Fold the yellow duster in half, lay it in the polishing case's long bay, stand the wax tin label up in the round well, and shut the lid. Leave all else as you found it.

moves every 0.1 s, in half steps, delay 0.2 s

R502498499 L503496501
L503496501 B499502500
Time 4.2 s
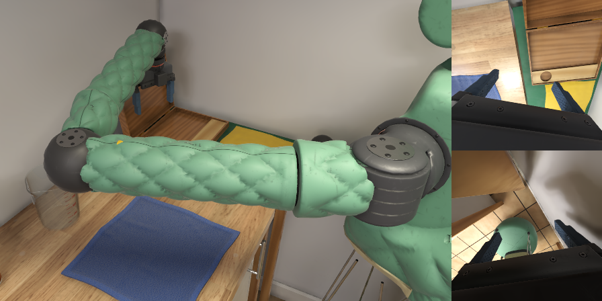C535 R596748535500600500569500573110e702737483 L457655518500600500569500573110e445614394

B496508499
B493516497
B489524496
R500496496 B485532495
B482538494
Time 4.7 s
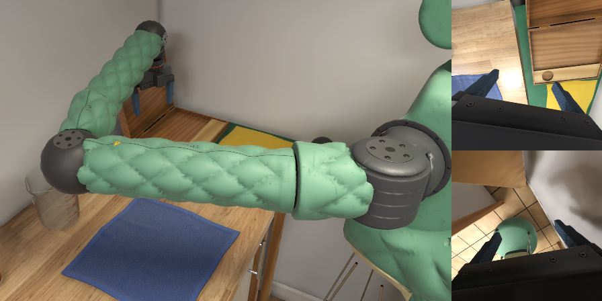C535 R595748530500600500569500572110e701737476 L456654514500600500569500572110e442614388

B480545493
B477551492
B475555491
B474557491
B472561491
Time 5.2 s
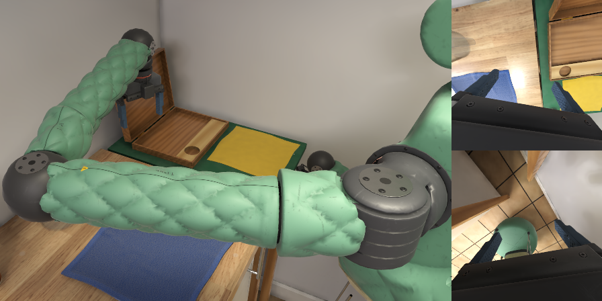C535 R589748505500600500571500570110e694737449 L450654493500600500571500570110e433614369

B472562490
B472561490
B472562490
B473560491
B475555492
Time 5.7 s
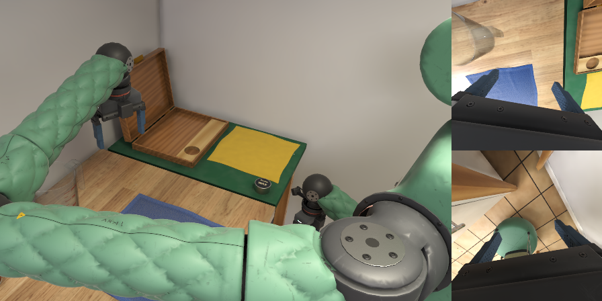C535 R581748473500600500574500568110e683737414 L441655466500600500574500568110e420614343

B476551492
B479545493
B482540494
B485534495
B488526496
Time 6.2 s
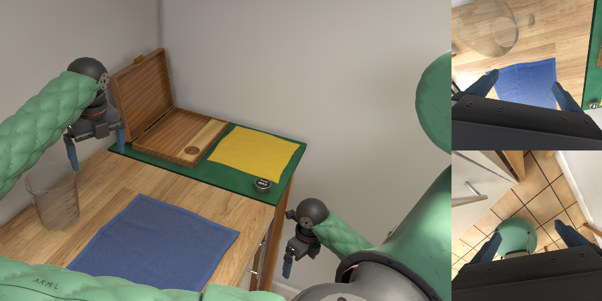C535 R573748448500600500576500566110e673737386 L433654445500600500576500566110e409614323

B491519497
B495510498
hold
hold
hold
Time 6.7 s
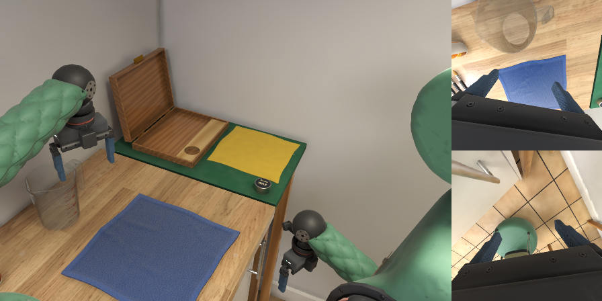C535 R570748440500600500576500565110e670737377 L430654438500600500576500565110e405614316

hold
L500496493
hold
hold
hold
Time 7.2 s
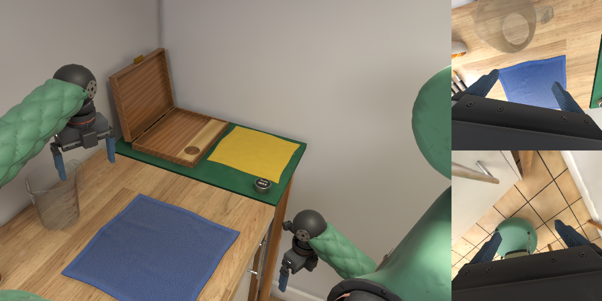C535 R570748440500600500576500565110e670737377 L430654438500600500576500565110e405614316

hold
R505478509500504500495e528484572 L518500510500504500495
R510456517500508500500e556466630 L530504519500508500500
R515440526500512500487e563450658 L541508529500512500487
R516430530498514501500e555436665 L549512536500514500500
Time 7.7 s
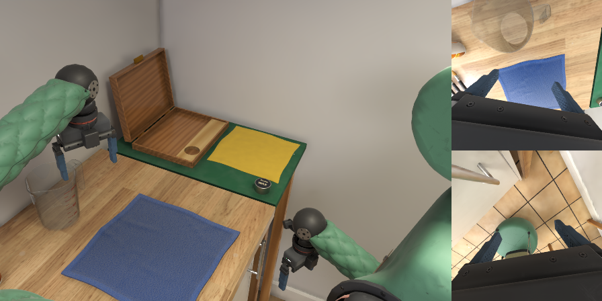C535 R571744442501600500578499563105e677734390 L433655440500600500578500563106e405615318

R516414535498516501492e547424667 L558514543500516500492
R519400540500520500500e540414667 L563516549501518502500
R521394543500522500492e534406656 L570518552501522502492
R521392543498522501500e526404638 L569518550500522500500
R521390543498522501492e519404623 L571518549500520500492
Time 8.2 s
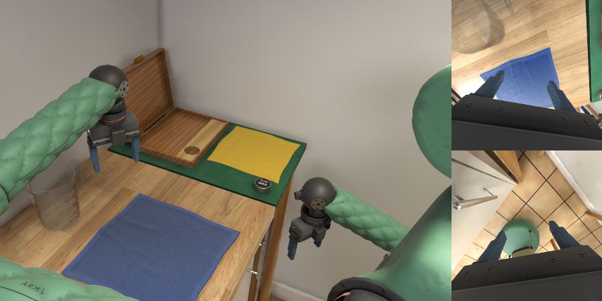C535 R575722452501600501587499550081e690713430 L448660452500600500587500550081e409617333

R520396542500520500500e513410604 L568516548500520500500
R516398544500520500493e512404600 L570516552502522499492
R511406549500520500500e514388599 L568516553502522499500
R503418556498522501494e515380593 L566518549500520500494
R495432566500522500500e508388581 L566518549500520500500
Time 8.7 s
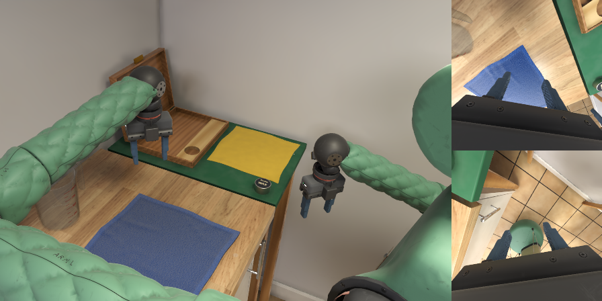C535 R579696464500600500595500533066e696687458 L466665467500600500595500532065e416619350

R489446572500522500496e497406567 L568518548502522499494
R479462582500522500500e488418558 L567516551502522499500
R471474589500520500495e483424554 L567516551501520502496
R466484599501522502500e473438548 L569518550501520502500
R463492603501522502496e461464539 L568518548502522499496
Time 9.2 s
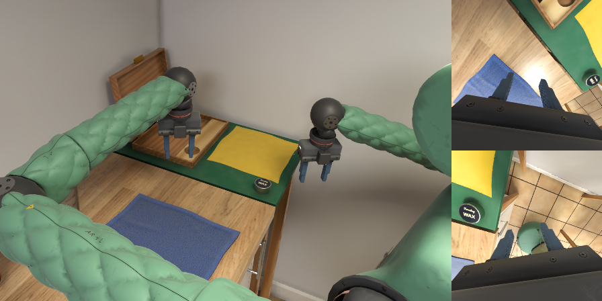C535 R576684485501600500599499513051e697660476 L484671481500600499599500514049e427621368

R459498601501522502500e447496531 L566518549502522499500
R457498600501520502496e440506528 L570516552500522500496
R458500602500520500500e433512528 L572518551500522500500
R459498603500522500496 L566516549502522499497
R459500603503522501500e428508528 L566518549502522499500
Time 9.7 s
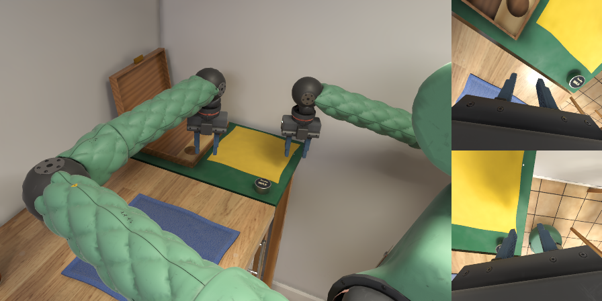C535 R566684512500600499600500493043e686655484 L502676495500600499600500494041e440623384

R457498600503520501496e433488532 L565516548503522501496
R456498603503520501500 L569516550503522501500
R457498604503522501496 L569516550500522500497
R458502602502522499500 L565522548500520500500
R462506597502520499500 L557526541501520502500e576514550
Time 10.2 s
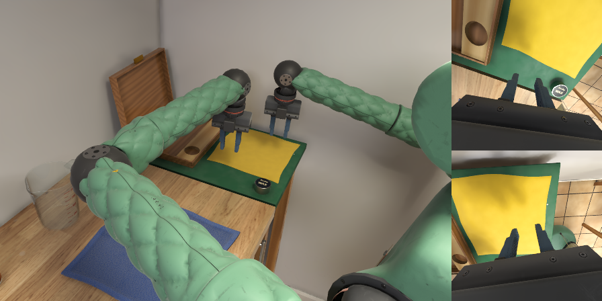C535 R555684541500600499596500474031e669654491 L520682509500600499596500474031e457626398

R469526569503518501500 L536542525503518501500e555518535
R479546540503516501500 L519552512502516499500
R490558515502512499500 L508552502502512499500
R497552502502508499500 L503540498502508499500
R498530497 L500520496500504500500
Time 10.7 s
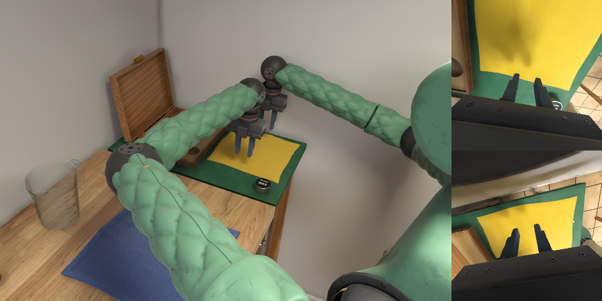C535 R549693558500600499591500458031e656658493 L529694516500600500591500459031e467630405

L500506496500502500500
R500498496501500502500
hold
R501496497
hold
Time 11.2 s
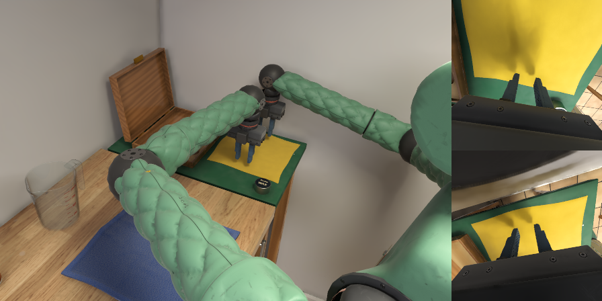C535 R549697558500600500590500457031e657660492 L529697516500600500590500457031e467632404

hold
R498494497 L500496496
R499492494 L499494494
R499492494
L500494496
hold
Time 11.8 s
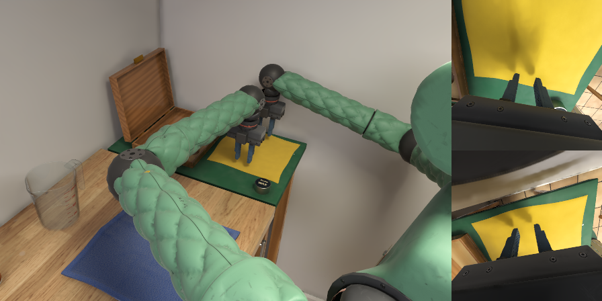C535 R548696557500600500590500457031e656659493 L528697516500600500590500457031e467632404

hold
R502500499 L501500497
R504512502 L504512495
R505524504500498500500 L506522494
R504524502 L504524495
R503518501 L501518497
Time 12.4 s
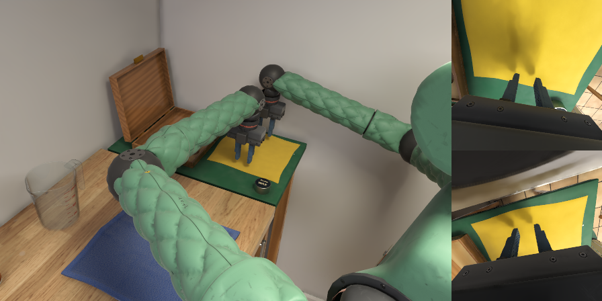C535 R549698558500600500590500457031e657660492 L529698515500600500590500457031e467634404

R502510499 L500510496
R501504497 L500504496
R500502496 L501502497
R501504497500500500497 L501504497503500501497
hold
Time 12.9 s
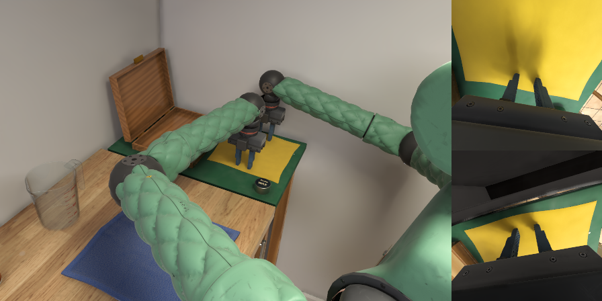C535 R549703559500600500591500458031e657661492 L529703515500600500590500457031e468636404

R499502498500500500490 L499504498500498500490
R497502499500500500490
R496504498500500500490 L496504500500500500490
R496504498500500500492 L496504500500500500490
R496504498500500500497 L496502500500500500494
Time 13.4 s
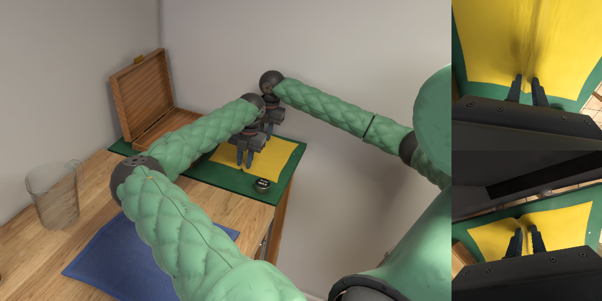C535 R549703559500600500591500458010e656662492 L529703515500600500591500458012e468636404

R495502499 L496502500500500500494
R496502498500500500495 L497502499500500500505
R496502498
R498502497500500500505 L498502497
hold
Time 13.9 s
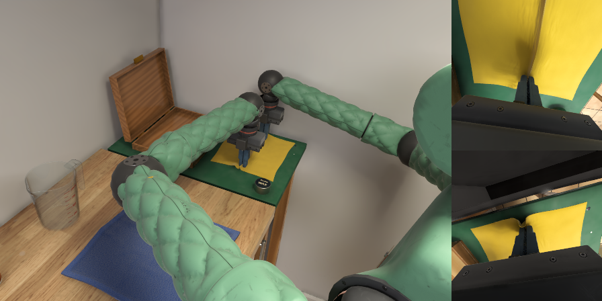C535 R548703559500600500591500458003e655662492 L529703516500600500591500458002e468636404

L498502497501500502497
hold
R500502496500500500497
L500502496502500499505
hold
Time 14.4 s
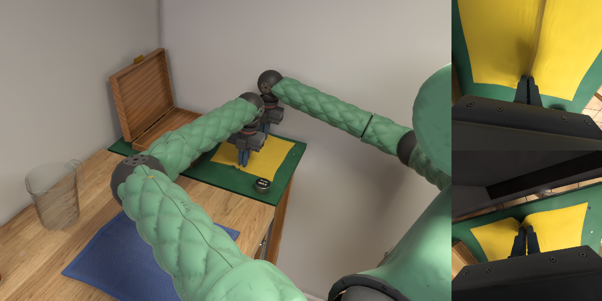C535 R548703559500600500591500458005e655662492 L528703516499600500591501458002e468636404

R500502496500500500505 L500502496500500500500
hold
R500502496500500500495 L501502497500500500495
R498488497501500502500 L501488497
R496464498502500503500 L498464497501500502500
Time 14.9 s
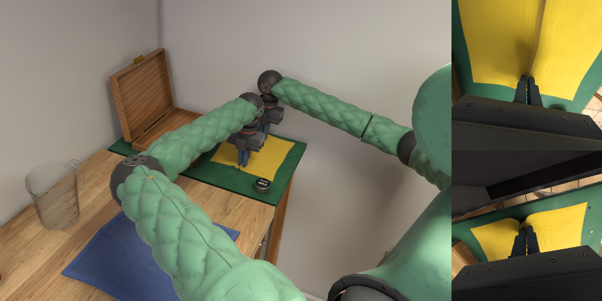C535 R548703559500600500591500458004e655662492 L528703516500600500591501458004e468636404

R496432500503500505500 L495434499503500505500
R493406500504500507500 L493410500504500507500e504450511
R484398500502500508500 L486404499502500508500
R470408504503498510500 L473408505503498510500
R447422513504498511500 L451422511504498511500
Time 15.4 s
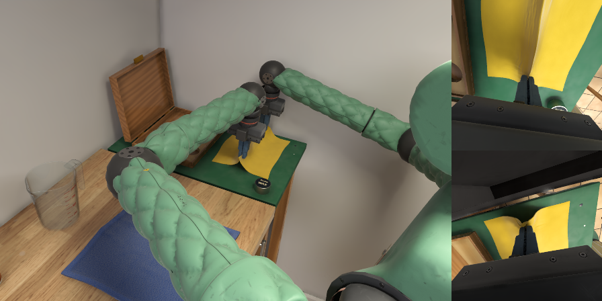C535 R547689560496600502591505458002e655657494 L527689517496600502591505458002e465625405

R428436519506498510500 L430434518507498512500
R411440522507498512500e412482517 L413440521505498513500
R404442522506498515500e409480514 L404442522505498513500e498460501
R404448522506498515500e404482510 L404448522506498515500e501462502
R404458522507498512500e399484506 L404458522508498514500e504474502
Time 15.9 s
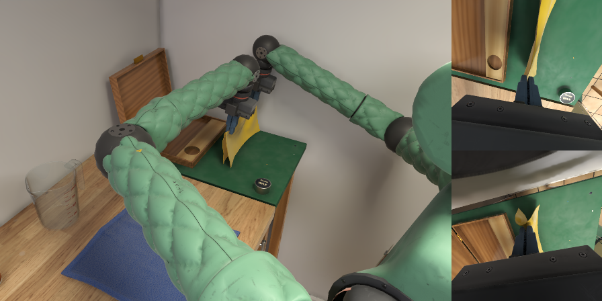C535 R530671565486599506590515460002e639652498 L510671521486599506590516460002e461613403

R400470524507500512500e395484504 L405470524507498512500e508486505
R394482525507500512500 L399480525504498511500
R393494528506500510500 L399492525503500510500
R392504526505500509500 L395502527505500509500
R399506525505500509500 L399508525505500509500
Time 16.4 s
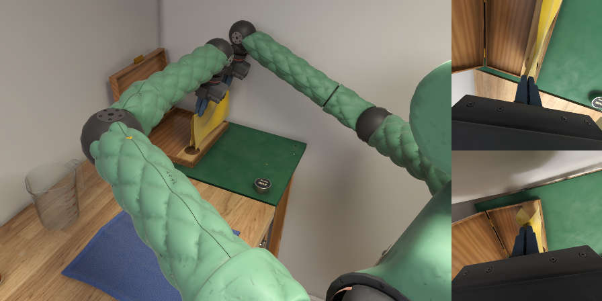C535 R503663572475596510588527462002e615647499 L485663529475596510588527462002e458607401

R396506524505500509500 L396506524505500509500e526508520
R401504526505500509500 L402504523505500509500
R407504523505500509500 L407502523505500509500
R421504519504500507500 L422506518502500508500
R438502513503500505500 L438504513503500505500
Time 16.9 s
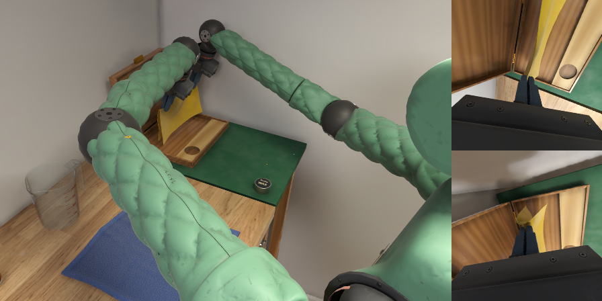C535 R476665580469594513586534463002e589641495 L458665536469594514586534463002e459608402

R462502506 L463500508502500503500
hold
hold
R502494496501500502500 L502496496501500502500
R500496496 L500496496
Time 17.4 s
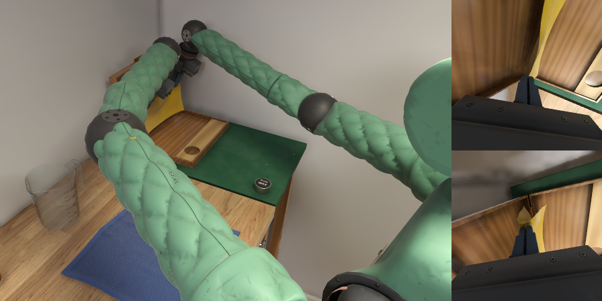C535 R465667583466593514586537463002e579637492 L446667540466593515585537464002e461609403

hold
hold
hold
hold
hold
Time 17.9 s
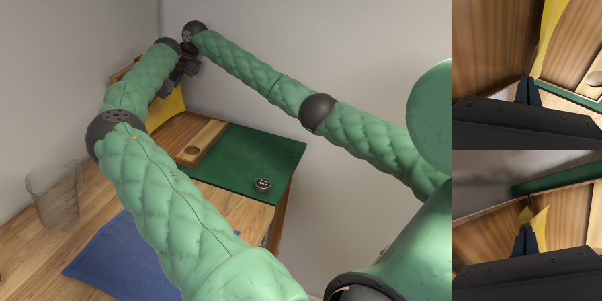C535 R464667583466593514585537464002e579637492 L446666540465593515585538464002e461609403

hold
hold
hold
hold
R501520495501500502500 L501522495501500502500
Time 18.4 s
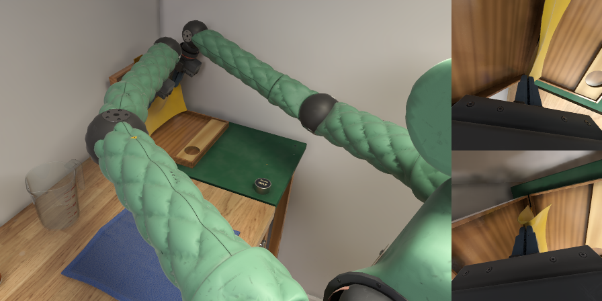C535 R465667583466593514585537464002e579637492 L446666540465593515585538464002e461609403

R508546493502500503500e487516489 L508548493502500503500
R525562488503500505500e519540496 L527562486502500503500
R544560481503500505500 L546562480503500505500
R558564473501500506500 L558564473e511542503
R562562471501500506500 L559564470502500503500e514542508
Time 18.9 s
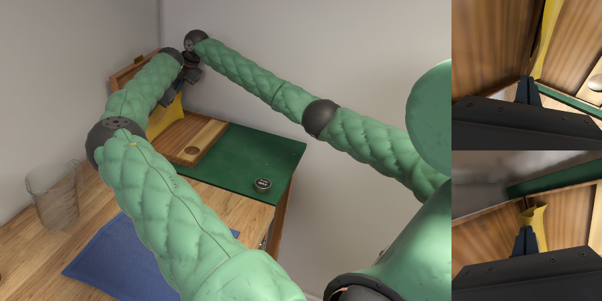C535 R468677582464592516585540464002e589647493 L450677538463592516584540464002e459615401

R560562472 L556562469e517544509
R554558473 L555560472e522546513
R542546477 L545546478
R535536481499500498514 L537536480500500500514
R525518488 L524520486
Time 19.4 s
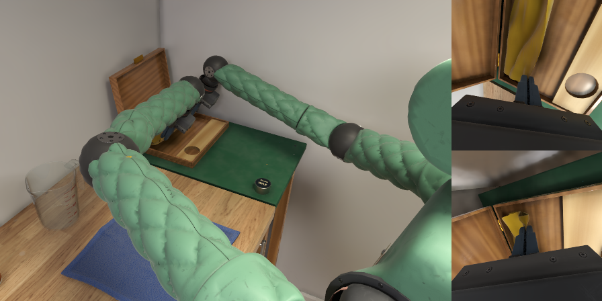C535 R483694575461590517583543465002e608663492 L464694532461590517583543465002e457622399

R514508489500500500500 L514508492
R506500494 L506500494
hold
hold
hold
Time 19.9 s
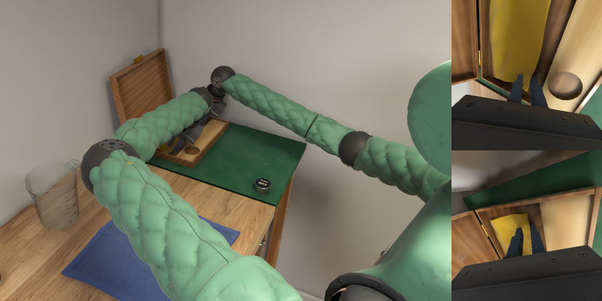C535 R487698573461591517583542464016e613665492 L469698530461590517583543465016e457623399

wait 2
R508474493500500500507 L508472493500500500508
R511452491500500500515 L517448490500500500517
R514436492502496499500 L530438480501494497500
R508430490504492500503e490470511 L543448470500486493510e510488508
R500432493508484498500 L557464462501476490500e513496511
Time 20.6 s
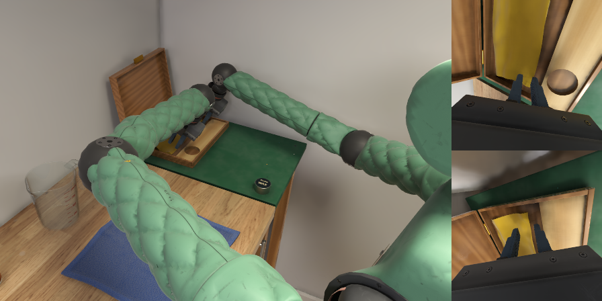C535 R489693572461591517583542465031e615663493 L471692529461590517583543465033e456620398

R492436495510478497503 L568478458502470487505
R486444496511476496500 L573490455503466485500
R485442497512476497503 L573488455503466485506
R485442495514476496500 L575486454502466487500
R488440495514476496503 L575490454502466487504e517524509
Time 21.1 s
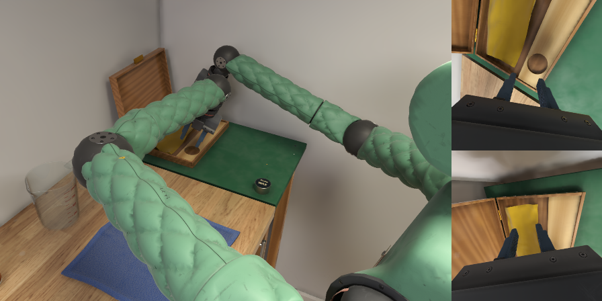C535 R488677572461590517589542483040e614656496 L488685519467594510593534488049e454620397

R488440495513474495500 L573492455501466486500e516526507
R488440495513474495503 L571494456501468486505e512524505
R485442495511474496500 L571500456503468485500
R485440495512474497503 L571502456504466486504
R485438495514474496500 L571502456501466486500
